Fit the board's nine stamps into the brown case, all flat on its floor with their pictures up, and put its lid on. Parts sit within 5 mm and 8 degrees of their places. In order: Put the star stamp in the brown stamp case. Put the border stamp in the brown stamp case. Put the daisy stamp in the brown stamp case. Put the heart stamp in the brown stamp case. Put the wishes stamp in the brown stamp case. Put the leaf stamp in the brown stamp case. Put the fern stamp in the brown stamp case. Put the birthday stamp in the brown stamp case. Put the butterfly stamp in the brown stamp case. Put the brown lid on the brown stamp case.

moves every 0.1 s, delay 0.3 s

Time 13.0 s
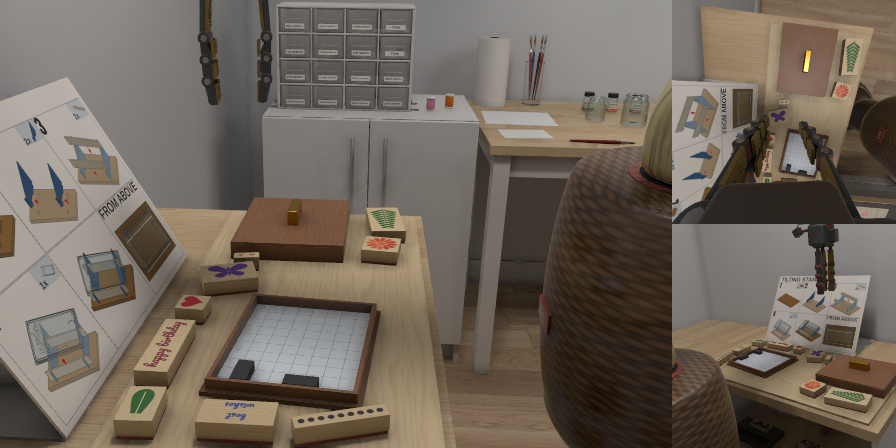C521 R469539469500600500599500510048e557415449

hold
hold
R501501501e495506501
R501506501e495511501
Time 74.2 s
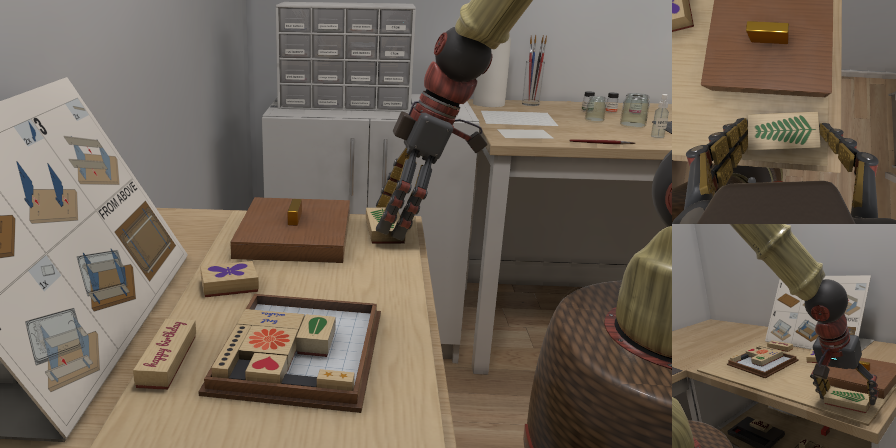C521 R522597508463593498495500600107e594457456

hold
R500499499500500500490
hold
hold
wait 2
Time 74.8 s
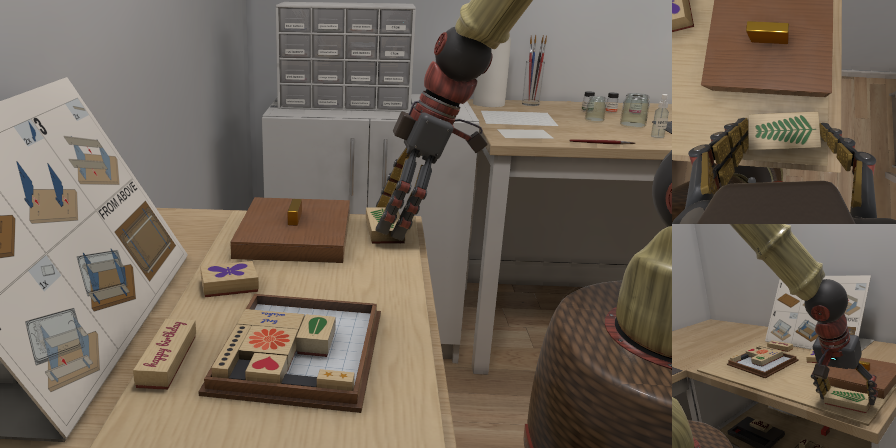C521 R522597508463593498495500600107e594457456

R501495499
R500489498500499500500
R498480492500496500500
R495475485500493500500
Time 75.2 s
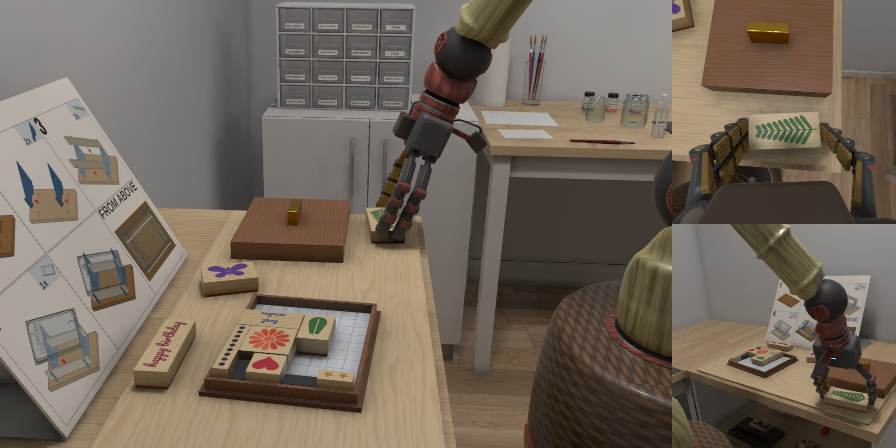C521 R522597508463593498495500600107e594457456

R491473476500488500500
R487475468500484501500
R484481464499481501500
R484487462499480500500
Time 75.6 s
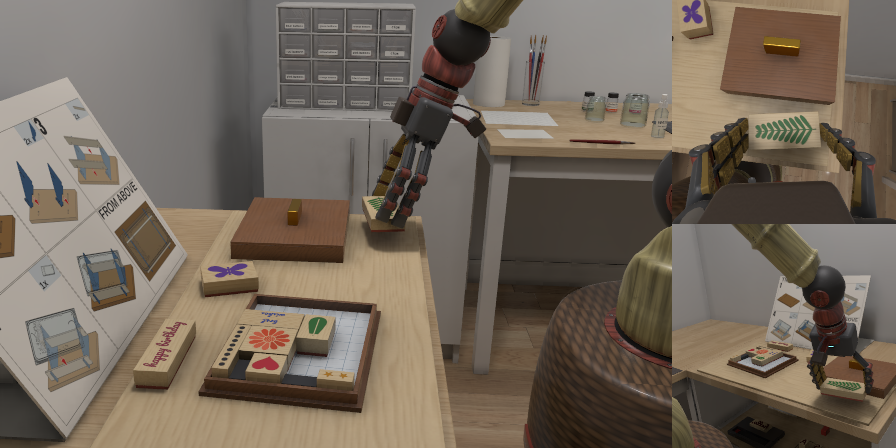C521 R520590504463593496488500599107e597455452

R484493463499480500500
R484497462499480501500
R484499462499480501500e489499502
R485498462499480501500e488499503
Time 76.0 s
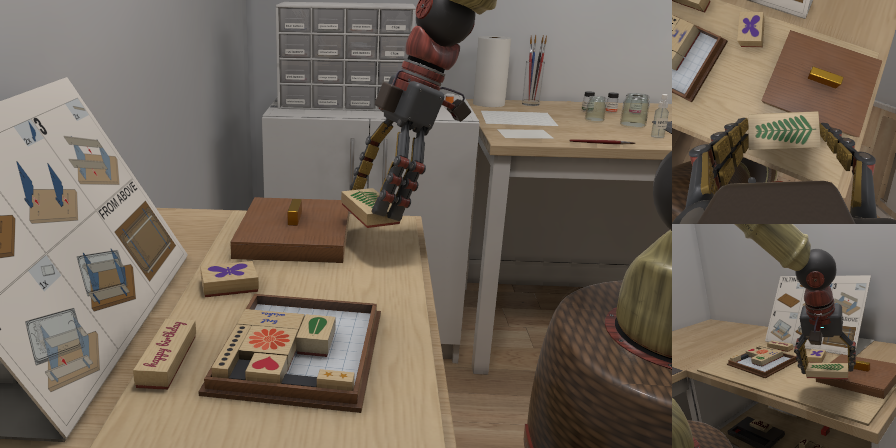C521 R514584490466593486462500593107e599454447

R484498463499480501500
R485499462499480501500
R485499462499480501500
R485499463500480501500
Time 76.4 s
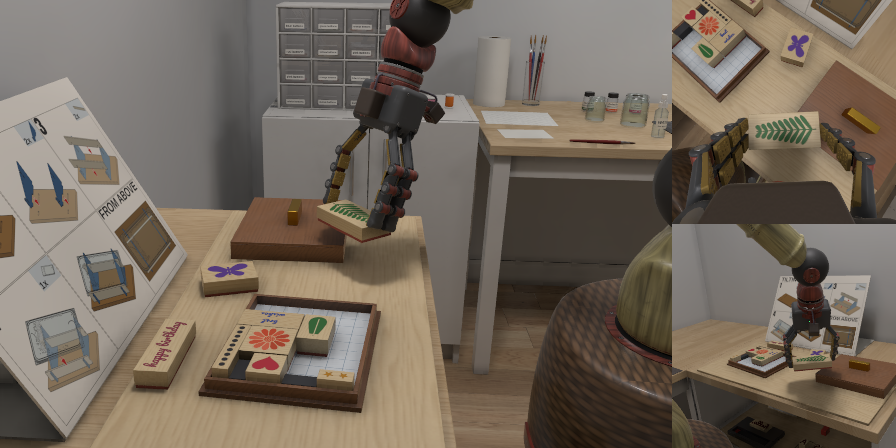C521 R507583474471593477438500579107e596453446

R485499463499480500500
R484499462499480500500
R484499462499480501500
R484499463499480501500
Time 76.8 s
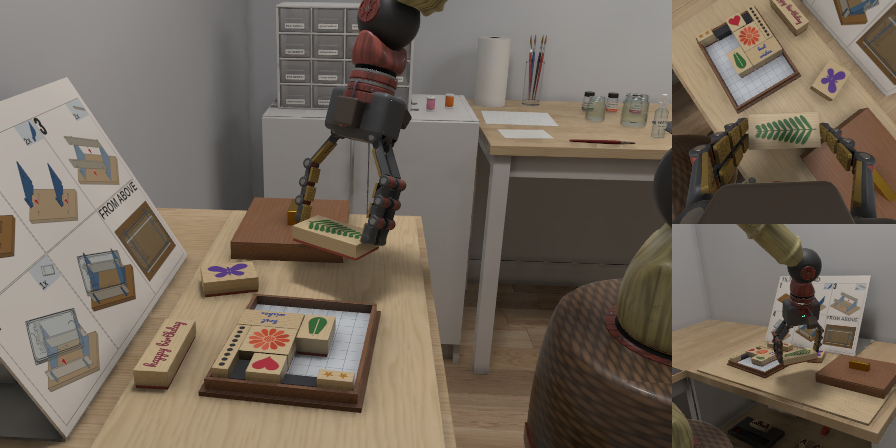C521 R501584459479593470419500558107e591454446

R486502464499481501500
R486505467499482501500
R490508474499486501500
R493508482499490500500
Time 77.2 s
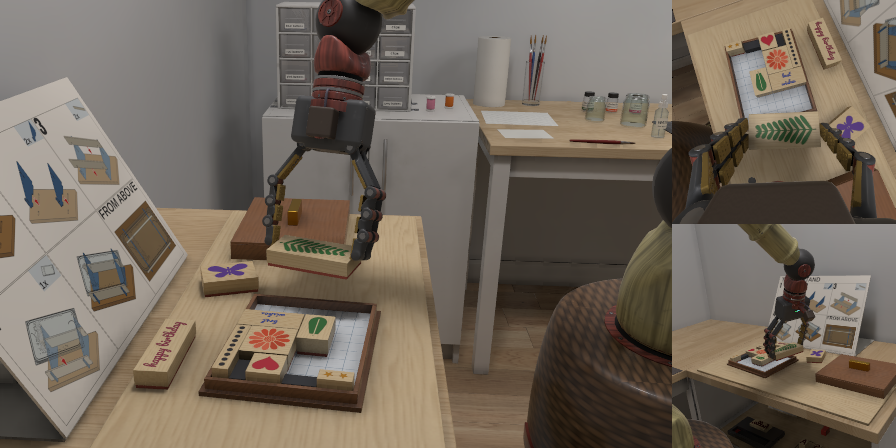C521 R494584444488593465406500533107e584456445

R497506491
R499504497
R501501500500500501500
R501499501
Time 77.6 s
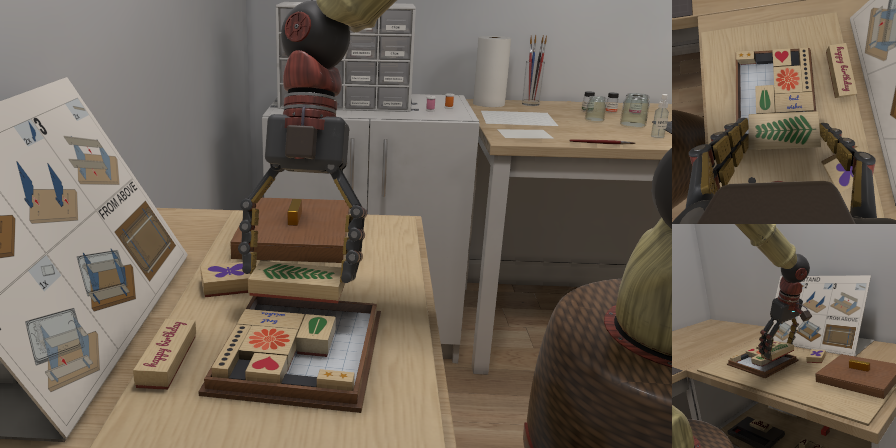C521 R490587434495593463401500515107e576458444

hold
hold
hold
hold
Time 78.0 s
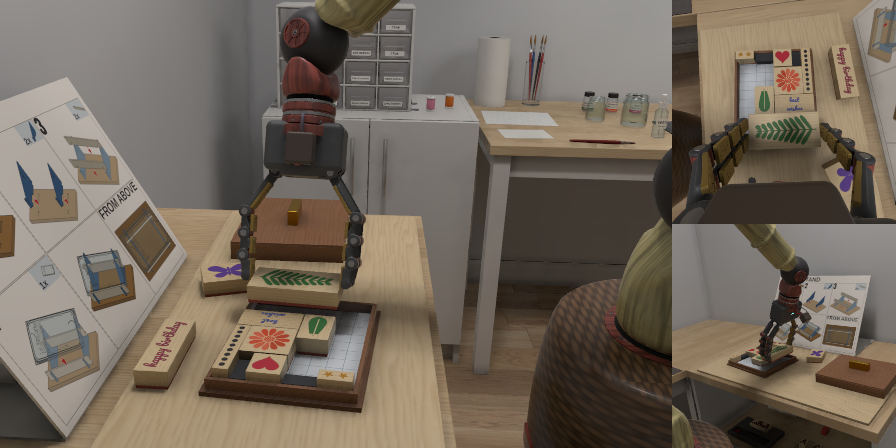C521 R490589433494593463401500515107e575459444

R501498502
hold
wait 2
R501500501
R501501500
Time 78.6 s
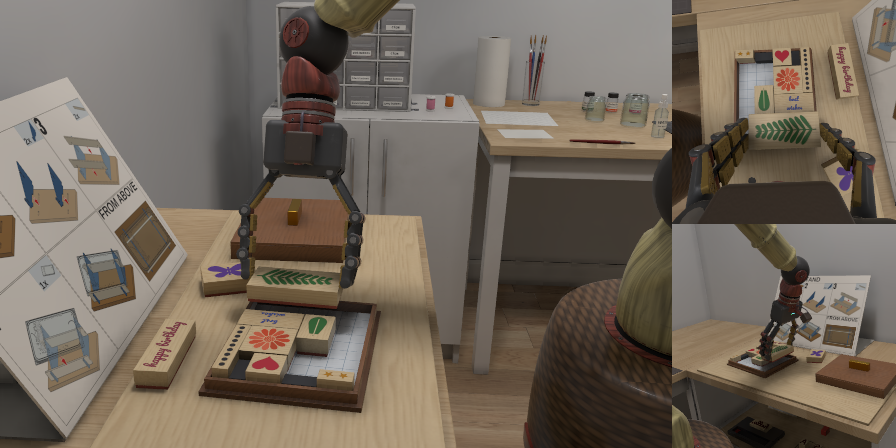C521 R490589434494593463401500515107e574459444

R501504500
R501505500
R501506500
R501506499
R501506499
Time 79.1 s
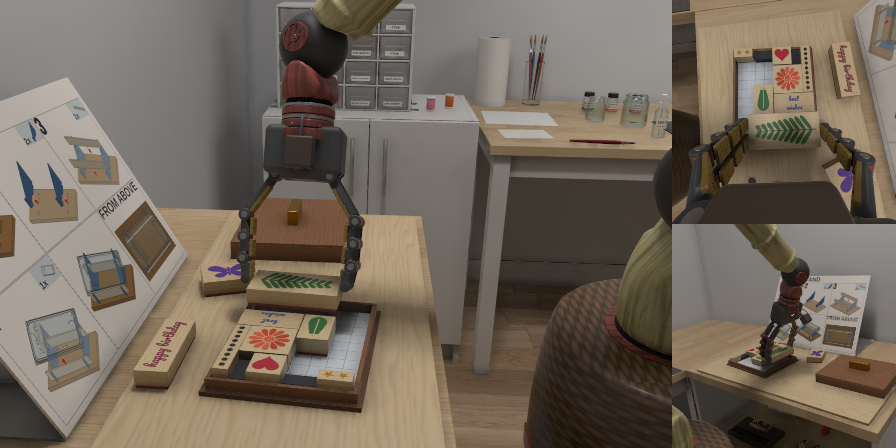C521 R490590434494593463401500515107e574459444

R501505500
R501503500
hold
hold
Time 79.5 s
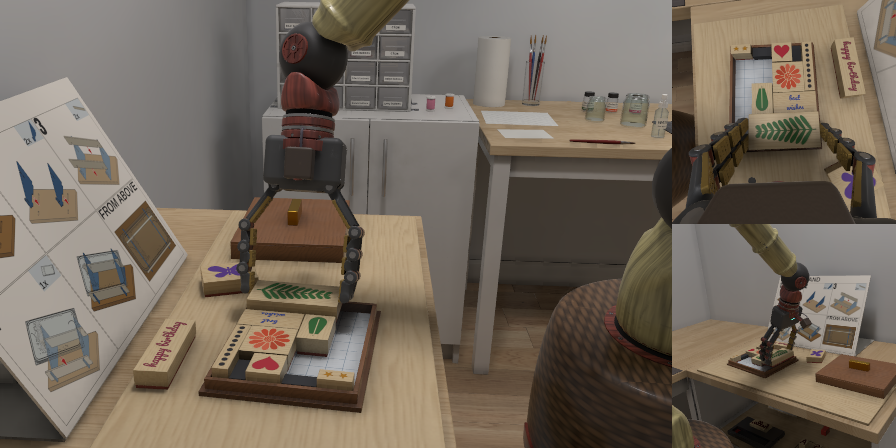C521 R490593433494593463401500515107e572460444

hold
R500500501
R499502501
R499504501
R500503501500499500510
R501500501500499500507
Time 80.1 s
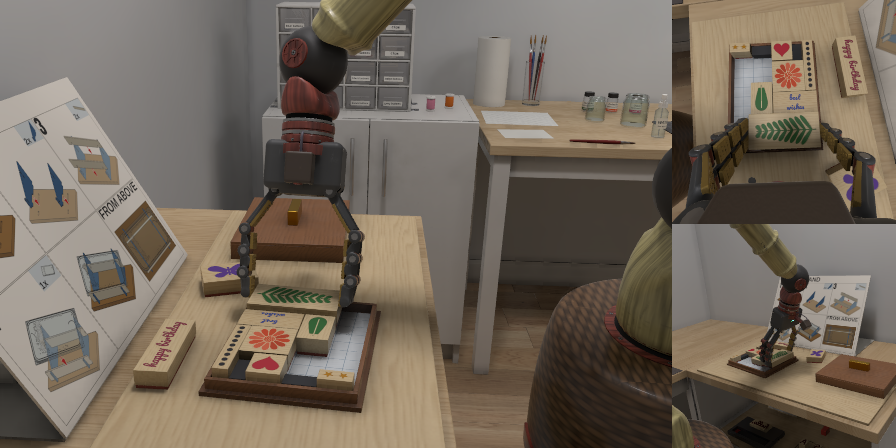C521 R490594433494593463401500515107e571460445

hold
R501499500
hold
hold
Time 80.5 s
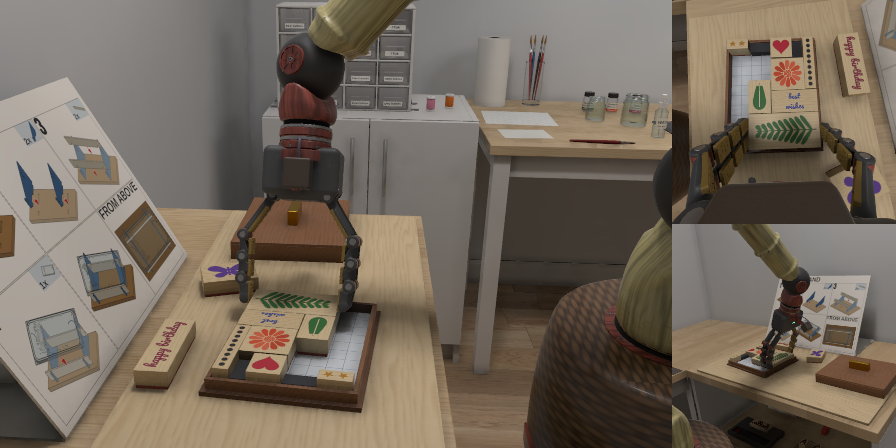C521 R490596433495593463401500514107e570461445

hold
hold
R501494501
R500489500500501500500
R498482499500504500500
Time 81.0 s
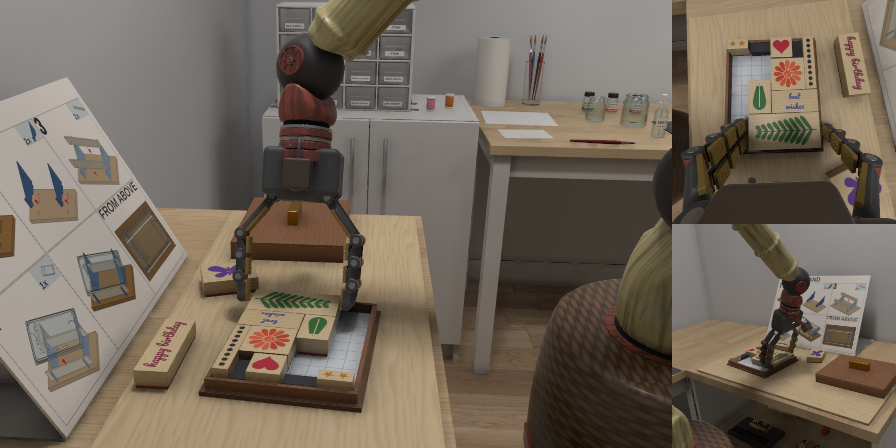C521 R490596433495593463401500514114e569461445

R496479496501508499506
R492480494502512497500
R489484492503516496500
R486490490503518496500
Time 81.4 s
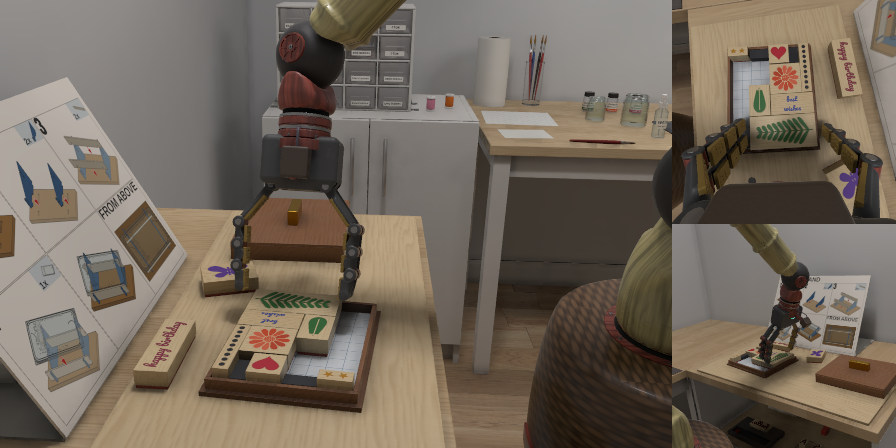C521 R489591433494593463402500517114e572460444

R487495490503519496500
R487498490503519496500
R487498491503519496500
R487498491503519496500
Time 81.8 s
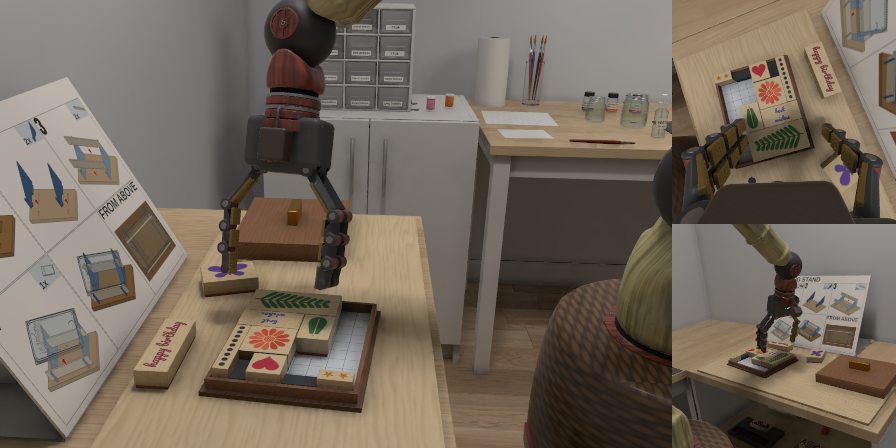C521 R484586429491595469408504539114e574458442

R487498491503519496500
R487499490503519496500
R487499490503519496500
R487498491503519496500
